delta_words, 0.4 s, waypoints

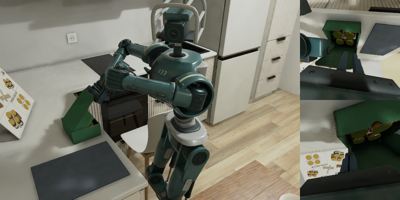R -389 721 1214, -69 56 -45, 54 -1 -84, 2. L -265 649 1148, -59 75 -30, 40 -5 -92, 16. Base. Camera 839, 0 49 87, 100 0 0

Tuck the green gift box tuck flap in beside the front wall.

R left 2 down 2 tipaway 1 cw 1 close 2 L left 27 up 46 away 24 tipaway 7 cw 17 tipright 22
